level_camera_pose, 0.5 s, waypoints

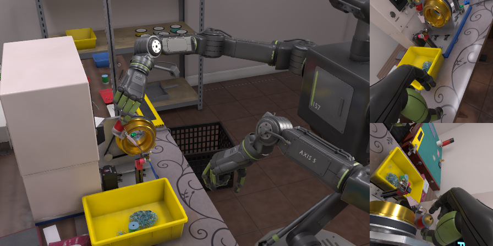R -177 579 992, -48 86 -17, 14 -12 -98, 18, tips 15 23 124, 15 70 125, 7 43 74, -10 41 66, -21 39 60. L 102 669 796, 1 100 0, 96 0 -27, 42, tips 15 -19 125, 24 -76 126, 6 -76 126, -10 -40 66, -21 -39 60. Camera 811, 0 52 86, 100 0 0
R456645498452586483514488402018t500500500i500500500m500500500r500500500l500500500 L526667449501600500596500473042t500500500i500500500m500500500r500500500l500500500

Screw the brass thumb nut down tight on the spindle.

R456644498452586483558517420019m500501500 Lr500500499
